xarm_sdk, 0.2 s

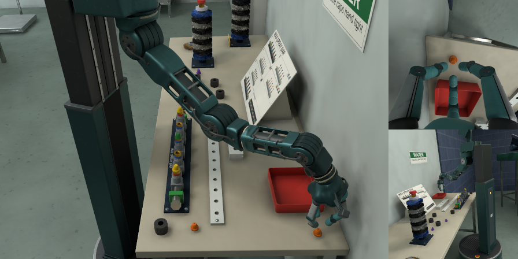R 676 -157 66, 0 0 -100, -100 1 0, 26, tips 0 -21 153, 19 11 152, -18 10 152. Base. Camera 633 -945 895, -31 75 -58, 93 36 -3
arm.set_servo_cartesian([675.6, -157.2, 65.5, 179.7, 0.0, -90.6])
arm.set_gripper_position(149)
arm.move_thumb(0.0, -21.3, 152.5)
arm.move_index(18.6, 10.8, 152.5)
arm.move_middle(-18.1, 10.5, 152.4)
base.move(0.0, 0.0, 0.0)

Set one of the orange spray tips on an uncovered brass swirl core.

arm.set_servo_cartesian([678.8, -155.0, 56.9, 180.2, 0.0, -90.6])
arm.move_thumb(0.0, -21.4, 152.5)
arm.move_index(19.4, 11.0, 152.5)
arm.move_middle(-18.1, 10.6, 152.3)
